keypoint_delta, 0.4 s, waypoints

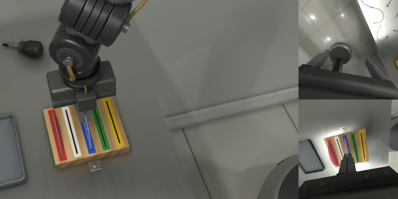R -73 764 492, 0 100 0, 95 0 30, 0. L 414 521 134, 0 100 0, -89 0 46, 110. Camera 836, 5 82 57, 100 -6 0

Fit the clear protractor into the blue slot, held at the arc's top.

R500504499504501502495501499 L500500500
